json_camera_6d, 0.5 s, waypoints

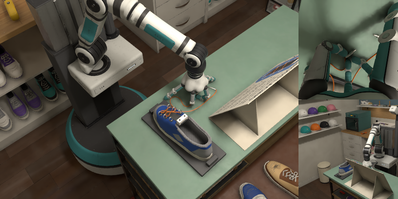R 190 -13 1361, 8 58 81, 39 73 -56, 18, tips 0 -17 132, 113 -37 129, 10 14 132, -10 14 133, -113 -37 129. Base. Camera 1114, -8 -58 -81
{"arm": {"position": [0.190, -0.013, 1.361], "rotation": [0.915, -0.366, 0.168, 0.394, 0.725, -0.565], "gripper": 0.018, "thumb": [0.000, -0.017, 0.132], "index": [0.113, -0.037, 0.129], "middle": [0.010, 0.014, 0.132], "ring": [-0.010, 0.014, 0.133], "little": [-0.113, -0.037, 0.129]}, "base": [0.000, 0.000, 0.000]}

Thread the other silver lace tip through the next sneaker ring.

{"arm": {"position": [0.189, -0.012, 1.361], "rotation": [0.915, -0.366, 0.168, 0.394, 0.725, -0.565], "gripper": 0.000, "thumb": [0.000, -0.007, 0.132], "index": [0.112, -0.037, 0.129], "middle": [0.005, 0.007, 0.132], "ring": [-0.004, 0.006, 0.132], "little": [-0.113, -0.037, 0.128]}, "base": [0.000, -0.001, 0.000]}
